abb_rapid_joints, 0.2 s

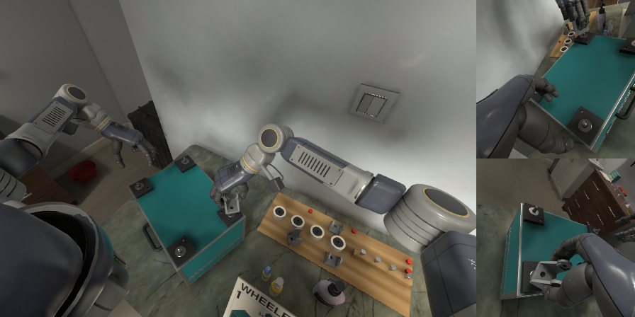R joints -5 74 -82 62 105 -70 -62, 399 167 250, -1 0 -100, -54 84 1, 35, tips 14 20 124, 23 71 125, 6 71 125, -10 43 56, -22 42 51. L joints 76 81 -87 48 119 -97 -81, 406 496 273, -23 -13 -97, -51 86 0, 72, tips 15 -3 125, 24 -90 125, 7 -90 125, -10 -40 66, -22 -39 59. Torso joints 670. Base. Camera 108 32 780, 63 24 -74, 36 -93 0
T_ROB_R: MoveAbsJ [-4.9,74.0,-81.9,62.2,104.9,-70.4,-62.4], vmax, fine, tool0;
T_ROB_R: g_MoveTo 35.4;
T_ROB_R: Set_thumb [14.4,20.2,124.3];
T_ROB_R: Set_index [23.2,70.5,125.0];
T_ROB_R: Set_middle [5.5,70.8,125.3];
T_ROB_R: Set_ring [-9.9,43.1,55.7];
T_ROB_R: Set_little [-21.8,41.7,51.2];
T_ROB_L: MoveAbsJ [76.3,80.7,-87.2,48.2,118.9,-97.0,-81.3], vmax, fine, tool0;
T_ROB_L: g_MoveTo 71.9;
T_ROB_L: Set_thumb [14.7,-3.0,124.5];
T_ROB_L: Set_index [23.9,-90.0,125.5];
T_ROB_L: Set_middle [6.6,-89.9,125.1];
T_ROB_L: Set_ring [-10.0,-40.5,65.8];
T_ROB_L: Set_little [-21.8,-38.9,59.4];
Set_torso [669.5];
Set_base [0.0,0.0,0.0];

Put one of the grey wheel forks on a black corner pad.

T_ROB_R: MoveAbsJ [-5.1,73.3,-82.0,61.7,104.7,-70.1,-63.1], vmax, fine, tool0;
T_ROB_R: g_MoveTo 20.4;
T_ROB_R: Set_thumb [16.1,45.4,118.0];
T_ROB_R: Set_index [22.2,58.2,121.9];
T_ROB_R: Set_middle [5.9,59.4,120.8];
T_ROB_R: Set_ring [-10.0,43.4,55.5];
T_ROB_R: Set_little [-21.4,41.7,51.2];
T_ROB_L: g_MoveTo 72.2;
T_ROB_L: Set_thumb [14.7,-2.5,124.5];
T_ROB_L: Set_index [23.9,-90.2,125.4];
T_ROB_L: Set_middle [6.5,-90.1,125.1];
T_ROB_L: Set_ring [-10.0,-40.6,65.7];
T_ROB_L: Set_little [-21.4,-39.4,59.0];
Set_base [0.1,0.0,0.0];
